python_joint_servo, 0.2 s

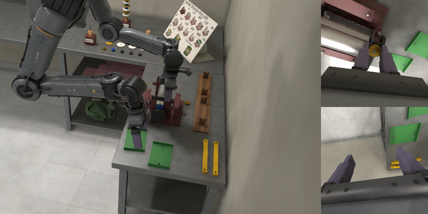R joints -29 -4 9 132 19 -92 -17, 283 -322 252, 17 -4 -98, 21 98 0, 94. L joints 18 -4 -21 71 -68 -87 -95, 441 37 161, 0 0 -100, -5 -100 0, 27. Torso joints 659. Base. Camera 177 -1174 1084, 15 77 -62, 99 -11 10
right.servo_j([-0.510, -0.065, 0.159, 2.298, 0.334, -1.613, -0.292])
right.gripper.move(0.094)
left.servo_j([0.316, -0.063, -0.360, 1.235, -1.181, -1.513, -1.651])
left.gripper.move(0.027)
torso.move(0.659)
base.move(0.000, 0.000, 0.000)

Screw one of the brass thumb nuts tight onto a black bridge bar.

right.servo_j([-0.510, -0.065, 0.157, 2.299, 0.334, -1.613, -0.290])
left.servo_j([0.314, -0.064, -0.356, 1.236, -1.181, -1.516, -1.649])
left.gripper.move(0.042)
